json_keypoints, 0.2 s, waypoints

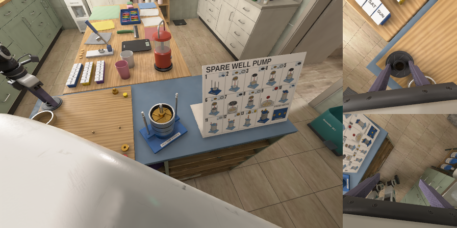R 360 -399 1201, 0 0 -100, -48 -88 0, 128. L 303 765 851, 0 0 -100, -2 -100 0, 58. Base. Head 23 54. Camera 137 28 1358, 54 23 -81, 39 -92 0
{"right": {"points": [360.2, -399.4, 1321.4, 395.3, -334.4, 1201.4, 324.6, -464.4, 1201.4]}, "left": {"points": [302.7, 764.7, 970.7, 301.9, 725.8, 850.7, 303.2, 803.6, 850.7]}, "base": [0.0, 0.0, 0.000], "head": [0.398, 0.950]}

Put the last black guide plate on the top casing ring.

{"right": {"points": [360.3, -399.4, 1321.4, 395.4, -334.3, 1201.3, 324.7, -464.3, 1201.4]}, "left": {"points": [302.8, 764.6, 970.9, 302.2, 738.7, 850.9, 303.1, 790.6, 850.9]}, "head": [0.397, 0.948]}
